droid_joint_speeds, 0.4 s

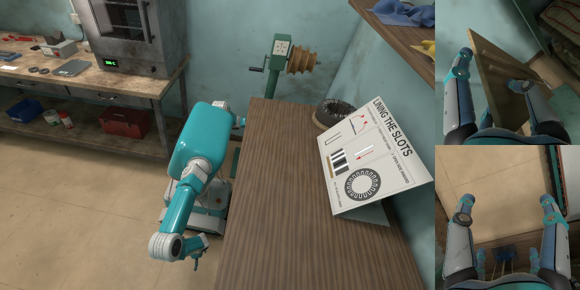R joints -26 92 -26 128 52 -45 18, 103 -470 358, -25 1 -97, 86 45 -22, 126, tips 0 -73 123, 72 0 123, 0 72 123, -72 0 123. L joints 32 37 6 110 21 -72 105, 625 420 559, 79 10 -61, 5 -99 -9, 3, tips 0 5 122, 75 0 122, 0 -11 122, -88 0 115. Torso joints 92. Base. Camera 272 -837 1605, -11 70 -71, 98 19 3

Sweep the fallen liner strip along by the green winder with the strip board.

[0.00, 0.00, 0.00, 0.00, 0.00, 0.00, 0.00, 0.00, 0.000, 0.000, 0.000, 0.000, 0.000, 0.000, 0.000, 0.000, 0.000, 0.000, 0.000, 0.000, 0.24, -0.11, -0.09, -0.43, -0.19, 0.17, 0.01, 1.00, 0.000, 0.000, 0.000, 0.000, 0.000, 0.000, 0.000, 0.000, 0.000, 0.000, 0.000, 0.000, 0.000, 0.000, 0.000, 0.000]
